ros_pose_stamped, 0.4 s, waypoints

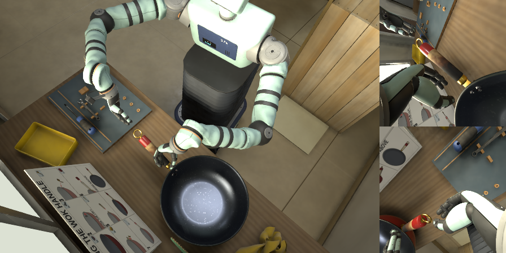R 624 -86 173, 12 93 -34, -5 -34 -94, 10, tips 13 28 103, 18 50 104, 4 52 105. L 672 118 137, 46 29 -84, -12 96 26, 26, tips 12 -20 105, 18 -59 105, 3 -59 105. Base. Camera 905 305 1070, -39 -20 -90, -55 83 6
right_pose: {position: {x: 0.6241, y: -0.0865, z: 0.1727}, orientation: {x: -0.818, y: 0.054, z: -0.034, w: 0.571}}
right_gripper: {position: 0.0102}
right_thumb: {thumb_x: 0.0133, thumb_y: 0.0283, thumb_z: 0.1033}
right_index: {index_x: 0.0177, index_y: 0.0500, index_z: 0.1044}
right_middle: {middle_x: 0.0035, middle_y: 0.0523, middle_z: 0.1046}
left_pose: {position: {x: 0.6717, y: 0.1185, z: 0.1371}, orientation: {x: -0.026, y: 0.958, z: 0.144, w: 0.247}}
left_gripper: {position: 0.0259}
left_thumb: {thumb_x: 0.0125, thumb_y: -0.0201, thumb_z: 0.1046}
left_index: {index_x: 0.0178, index_y: -0.0585, index_z: 0.1055}
left_middle: {middle_x: 0.0035, middle_y: -0.0586, middle_z: 0.1054}
base: {forward: 0.0000, left: 0.0000, turn_left: 0.000}

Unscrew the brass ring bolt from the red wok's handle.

right_pose: {position: {x: 0.6341, y: -0.0715, z: 0.1536}, orientation: {x: -0.818, y: 0.055, z: -0.035, w: 0.571}}
right_gripper: {position: 0.0149}
right_thumb: {thumb_x: 0.0125, thumb_y: 0.0252, thumb_z: 0.1044}
right_index: {index_x: 0.0177, index_y: 0.0529, index_z: 0.1056}
right_middle: {middle_x: 0.0035, middle_y: 0.0534, middle_z: 0.1054}
left_pose: {position: {x: 0.6870, y: 0.1289, z: 0.1076}, orientation: {x: -0.026, y: 0.958, z: 0.144, w: 0.246}}
left_gripper: {position: 0.0262}
left_thumb: {thumb_x: 0.0126, thumb_y: -0.0196, thumb_z: 0.1045}
left_index: {index_x: 0.0177, index_y: -0.0584, index_z: 0.1052}
left_middle: {middle_x: 0.0035, middle_y: -0.0588, middle_z: 0.1052}
base: {forward: 0.0001, left: 0.0000, turn_left: 0.000}
